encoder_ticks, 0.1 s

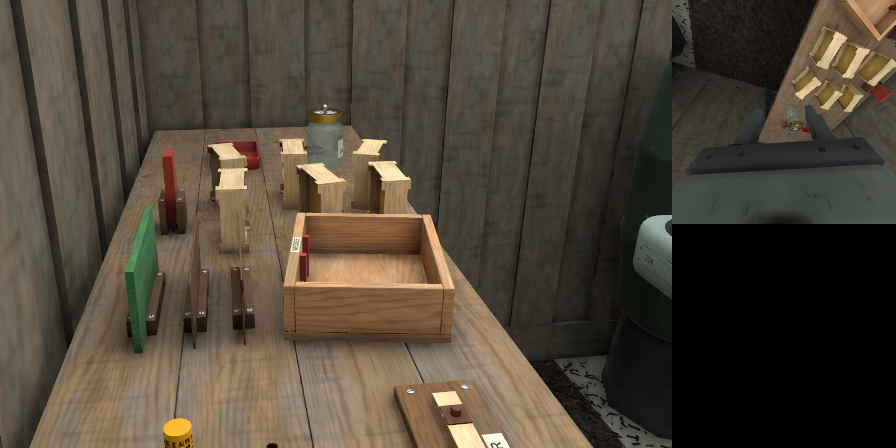R joints -43 -27 -58 103 -33 78 -128, 342 -272 394, 21 -22 -95, 88 46 9, 60. Torso joints 519. Camera 779 827 437, -15 -92 -37, -99 16 1
1555,1739,1389,3215,1673,2932,588,60,519

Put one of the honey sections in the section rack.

1517,1795,1363,3236,1700,2855,651,60,519
